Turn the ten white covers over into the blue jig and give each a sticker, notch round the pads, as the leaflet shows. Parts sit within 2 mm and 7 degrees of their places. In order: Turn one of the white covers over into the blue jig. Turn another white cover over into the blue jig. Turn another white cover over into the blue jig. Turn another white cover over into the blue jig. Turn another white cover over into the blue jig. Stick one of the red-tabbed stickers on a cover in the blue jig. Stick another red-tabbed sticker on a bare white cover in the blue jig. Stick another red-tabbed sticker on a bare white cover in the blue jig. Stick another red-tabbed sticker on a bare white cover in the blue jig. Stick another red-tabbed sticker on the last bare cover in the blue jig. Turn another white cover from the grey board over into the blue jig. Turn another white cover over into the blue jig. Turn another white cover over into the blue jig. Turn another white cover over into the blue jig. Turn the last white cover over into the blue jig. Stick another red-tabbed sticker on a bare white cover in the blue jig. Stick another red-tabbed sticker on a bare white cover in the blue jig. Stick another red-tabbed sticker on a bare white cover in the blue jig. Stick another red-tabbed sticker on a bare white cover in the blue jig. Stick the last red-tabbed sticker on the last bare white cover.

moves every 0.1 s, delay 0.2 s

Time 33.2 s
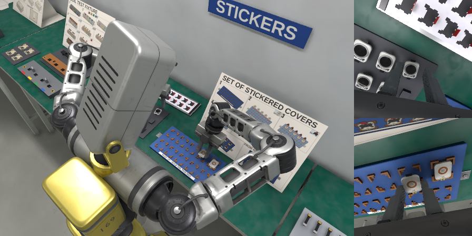C549 R526717391477594475575501434029e566638344 L478717459501600499593499462036e409640452

hold
R500504499 L500507500
R499507499 L500513500
R499508500 L500513500
R500506501 L500510500
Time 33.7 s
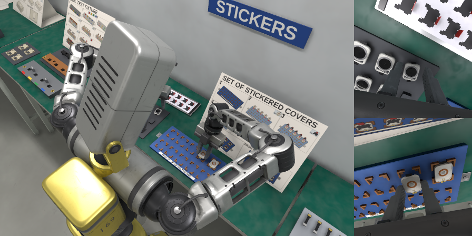C549 R526719391478594474575500434029e566638344 L478719459500600500592500462036e410641452

R500504500 L500507500
R500503500 L500505500
R500502500
hold
R500501500499500500507 L500500500500500500491
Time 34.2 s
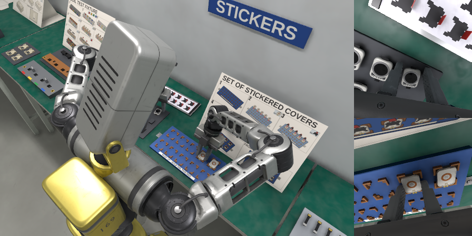C549 R525721391478594475575500434029e566640345 L478724459500600500592500462036e411643452

hold
hold
hold
R500499500501501500500 L500499500
R500493500502502502500 L500493500499499499500
R500486500503503504500 L500487499497498496500e493494499
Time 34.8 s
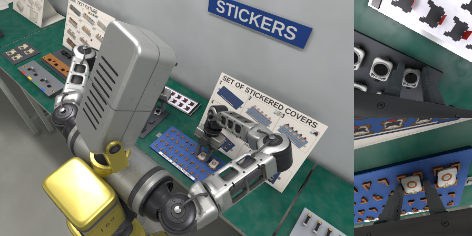C549 R525721391478594474575500434036e565641345 L478724459500600500592500462029e411643452

R499483499505505507500 L501484496494497493500
R497483499507508510503 L502483492492495491500
R495483500508509512500 L503481488490494490500
R494481500509510513500 L505480484488494489500
R494481499508510514500 L506480481487493488500
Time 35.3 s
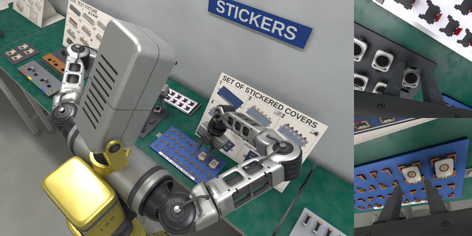C549 R525715391466593484569513429039e570639337 L478717457510599492594488467029e405642451

R493481499508510515500 L505481479487493489500
R492481500507509516500 L506481477487494489500
R491480499507509516500 L507481475487494489500
R490481499506509516500 L507482475487494490500
R491481500506508516500e502508478 L507482474486495490500
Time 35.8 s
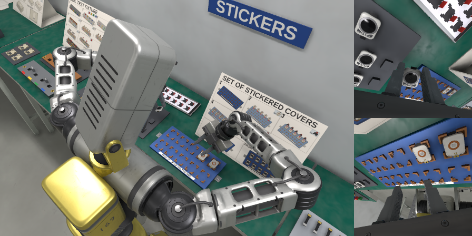C549 R521704390441581506547540422039e575643321 L481706447533590472591462485029e394643448

R491481500506508516500 L508482474486495490500
R490481500506508516500 L508483473486495490500
R489482500505507517500 L508483472485495491500
R489483500505506517500 L508484473485496491500
R490483501505506518500 L508485474485496491500e492503497
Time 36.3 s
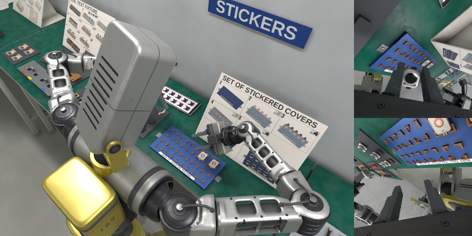C549 R516693390422558526519560422039e577648308 L486696432553572456583444506029e386646445

R490483501505506518500 L508484473485496491500e494503497
R489484501505505518500 L509485473485497491500e496505498
R488485501504505518500 L508487473484497491500
R489486502504504518500 L508487475484497491500
R489487502504503518500 L508487476485498491500
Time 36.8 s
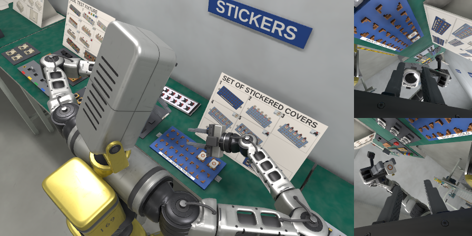C549 R510684390412526539489568428039e576657300 L490687417567547443571436530029e383649444

R489488503504503519500 L509489478485499492500
R489489504504503519500 L508491480484499492500
R490492505504502517500e494522504 L507493484485499492500
R491494505504501515500 L506495488487499493500
R493497504503501512500 L505497492490500495500
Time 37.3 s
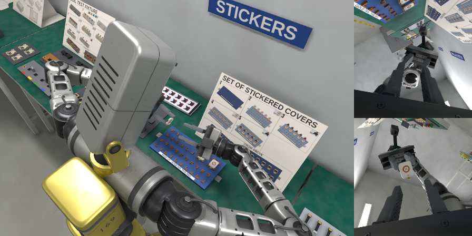C549 R504677392411492546460564434039e573670299 L495681404575517436559438552029e384656444

R495499503502501509500 L503499495493500497500
R498499501501500505500 L501500497496500498500
R500500500
hold
hold
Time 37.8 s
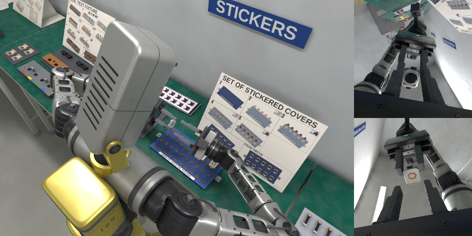C549 R500675394416472546447557438039e570678301 L497679400576500435553443562029e386663444

R493499503
R488498507
R488499507e496509508
R492500506e496509505
R495500504
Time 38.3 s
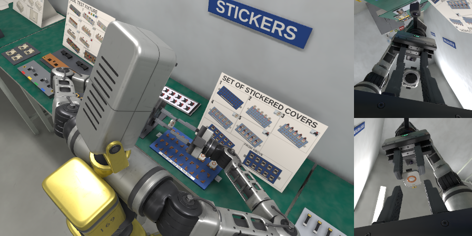C549 R497674396416472546447557438039e570679304 L497679400576500435553443562029e386663444

R498500503
R499500502
hold
hold
R500500500500500500488
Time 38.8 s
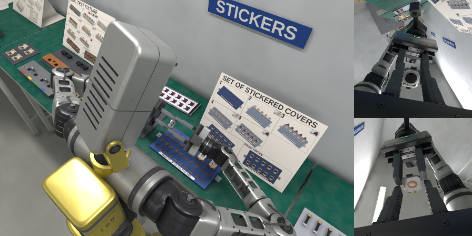C549 R495674398416472546447557438039e569682306 L497679400576500435553443562029e386663444

hold
L500500500
hold
L500500500500500500507
hold
hold
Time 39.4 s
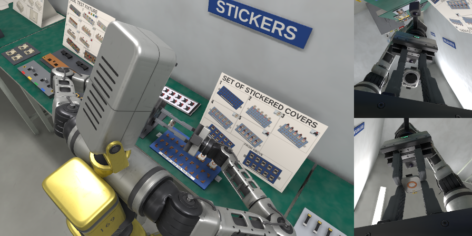C549 R495675398416472546447557438029e569682306 L497679400576500435553443562029e386663444

hold
R501500499 L499500501501500500500
R505500495499500498500 L495500505502500501500
R509500492498500495500 L490500509504500502500
R509502493498500490500 L488501510509500503500
R508504495497499485500 L488503510514501505500
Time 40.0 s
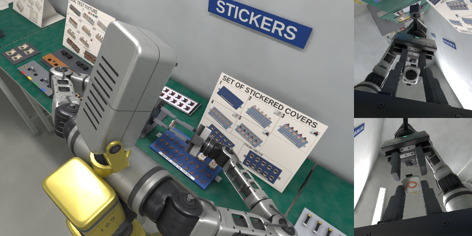C549 R497674396415474546448558437029e569681305 L496679402576502435554442561036e385662443

R509506497496498483500 L486505512516501506500
R510508498496498482500 L485506513517502506500
R509510499496497481500 L484508514518503507500
R508511500496497481500 L483509515518503507500
R508512502496496482500 L482510516517503507500
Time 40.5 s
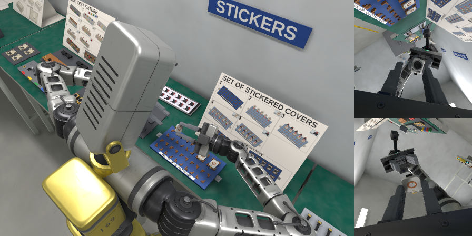C549 R502678394411504545469566432029e574668302 L488682408573528437561433542036e378653440

R508513502495495482500e504474514 L482511516517504507500
R508514502495495482500e503474515 L483511516517505507500
R507514502496495482500 L482512516517505508500
R507515503495494482500 L482512516516505508500
R507516503495493482500 L482513516516506508500
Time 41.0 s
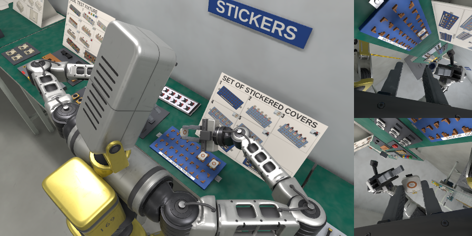C549 R506685395414538535498566425029e577654307 L478688417563556446573433514036e373649437

R507516503495493483500 L482514516516506508500
R507516503495493484500 L483514515515507509500
R507517504494492484500 L483514514515507509500
R506518504494491483500e492483530 L483515515515508509500
R505519504494491484500e490484531 L484516515514508509500
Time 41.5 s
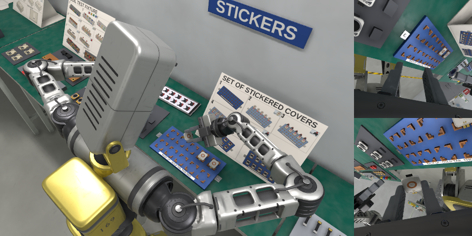C549 R510694396428566520529555421029e576644318 L468695426546579460583445486036e371648436

R505519504493491485500 L485516514514508510500
R506519504493491485500 L485516512514508510500e506497505
R505520503492491485500 L486517511513509510500e508497507
R504521503492490485500 L487518511513509511500e511500509
R504521503492490486500 L489518510512508511500e512502508
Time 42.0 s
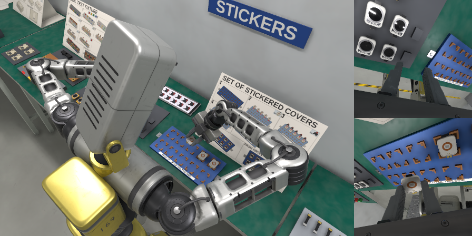C549 R513704399449586499556532423029e570637335 L459704433526594479586468461036e373648438

R503519502492491488500 L492517507511508511500e514501510
R502518502493492489500 L494516505510507510500e515500510
R501515501494493491500 L497513503508506508500
R500511500495495494500 L498510502505504505500
R500506500498498497500 L499505500502502503500
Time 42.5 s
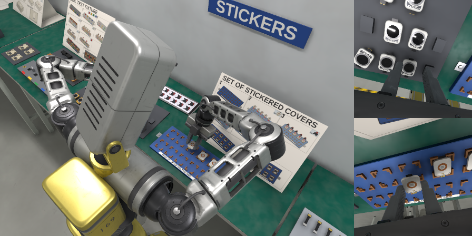C549 R515715400473594478573505432029e560636351 L454713437504600497583495444036e380648442

L500501500501501501500
hold
R500499500500500500500
R500500500 L500501500
R500504501 L500507499
R501508500 L500512499
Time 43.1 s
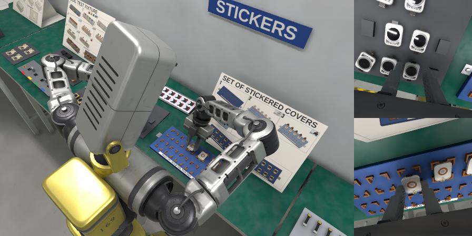C549 R515717400478594474575500434029e557637355 L454715438500600501581500441036e383648444

R501508500 L500512500
R500506500 L500509500
R499504500 L500507500
R500503500 L500505500
hold
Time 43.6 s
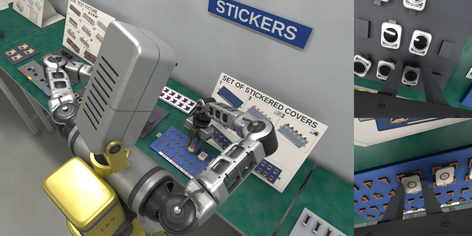C549 R515720400477594474575500434029e557639356 L454720438500600500581500441036e384650444

hold
R500501500500499500507 L500500500500500500491
hold
R500500500
hold
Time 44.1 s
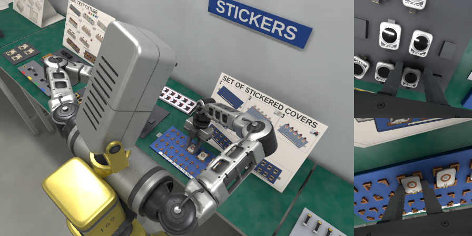C549 R515721400478594474576500435036e557639356 L454721437500600500581500441029e384650444

R500498500500501500500 L500499500
R500493500501502502500 L500493500498499498500
R499486500503503504500 L501487500496497496500
R499483499505505507500 L504483498494495493500
R499484498507508510503 L506483495491493491500
R498483497508510512500 L509482492489492490500
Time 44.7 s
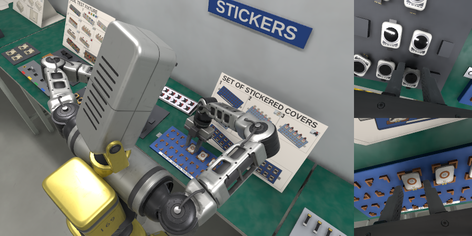C549 R515718400474594477574504433036e559638354 L454719438503600498582496443029e382649443

R497481497509510514500e519500469 L511481490488491489500
R497481496509510514500 L513481488487491489500
R497481496508510514500 L515481487487491489500
R496481496507509515500 L516482486487492490500
R496481495507509516500 L517483485486492490500
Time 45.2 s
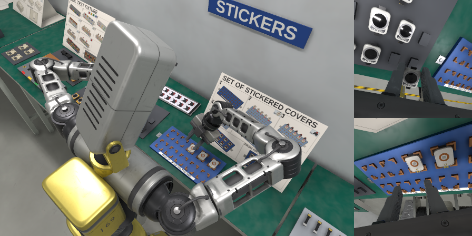C549 R514708399451587498557530424039e569638338 L460708433524595479586469460029e375648439

R496481495506509516500 L518483485485492491500
R495481495506508516500 L518483484485493491500
R495481496506508516500 L518483483485493491500
R495482496505507517500 L519484483485493491500
R495482495505507517500 L519484483485493492500
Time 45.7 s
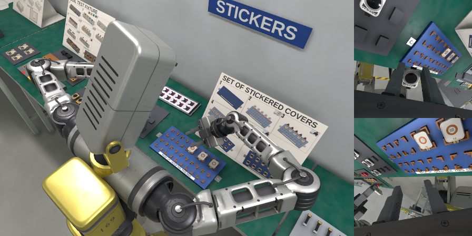C549 R511697396429568518531553421039e576644320 L469698425545580461583446485029e373648438

R494482496505507517500 L519485483484494492500
R494482496505506518500e500515480 L519485483484495492500
R494484496505505518500 L519486483484495492500
R494485497505505518500 L519486483483495492500
R493485498504505518500 L519487483483496493500
